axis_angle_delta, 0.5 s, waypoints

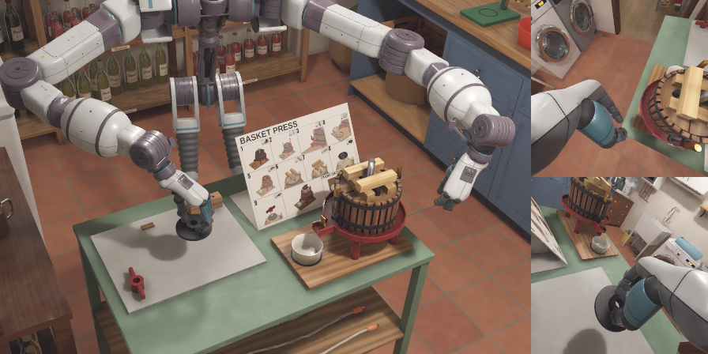R 684 -167 152, -1 0 -100, 65 76 -1, 34, tips 21 30 153, 30 85 155, 6 84 155. L 820 511 245, -53 -3 -85, -76 47 45, 3, tips 21 -41 153, 24 -76 155, 9 -54 93. Base. Camera 2112 -333 1449, -76 20 -62, 23 97 3

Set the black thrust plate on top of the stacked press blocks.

right position: 2.5 17.8 9.7; rotation: 0.27 -0.96 -0.03 5.5; gripper: 1.9; thumb: 0.2 2.6 -0.7; index: -0.1 -1.6 -0.4; middle: 0.1 -0.9 -0.3
left position: 0.0 0.0 0.1; rotation: -0.53 -0.84 0.10 0.1; gripper: 0.4; thumb: 0.0 0.0 0.0; index: 0.0 0.0 0.0; middle: 0.0 -0.1 -0.1
base: 0.0 0.0 0.0
